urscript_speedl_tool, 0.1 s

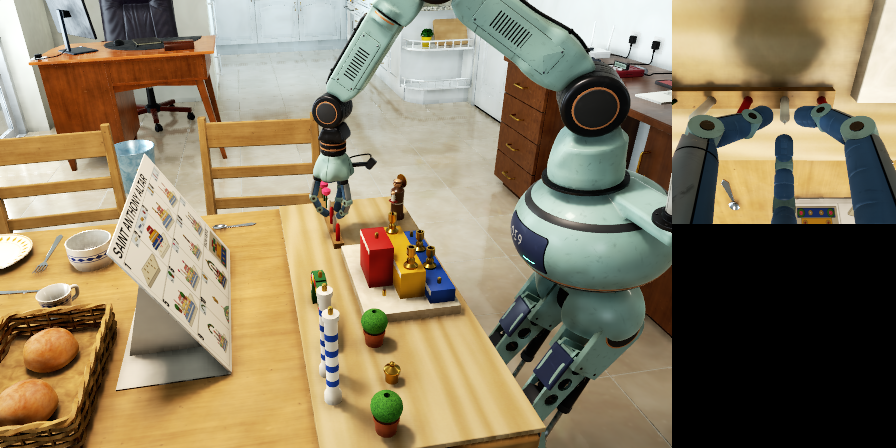R -16 582 1164, -1 100 0, -35 0 -94, 23, tips 0 -20 146, 17 10 146, -17 10 146. Base. Camera 663, -1 47 88, 100 2 0

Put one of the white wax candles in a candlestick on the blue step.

speedl(in_tool([-0.004, -0.006, 0.049, 0.00, 0.00, 0.00]), a=5)
rq_move(213)
set_thumb([0.000, -0.024, 0.017])
set_index([0.035, 0.021, 0.015])
set_middle([-0.035, 0.021, 0.015])
set_base([0.000, 0.000, 0.00])
